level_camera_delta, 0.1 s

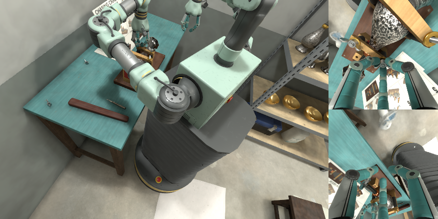R 230 491 912, 0 100 0, 10 0 -100, 28, tips 0 -22 147, 19 11 147, -19 11 147. L -39 566 798, 0 100 0, -66 0 -75, 15, tips 0 14 149, 15 -8 146, -13 -8 148. Base. Camera 1522, 15 83 54, 98 -18 0

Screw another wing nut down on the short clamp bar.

R500500500500500500500t500500499i499499500m500500500 L500500502500563500486t500492497i498500499m503502498
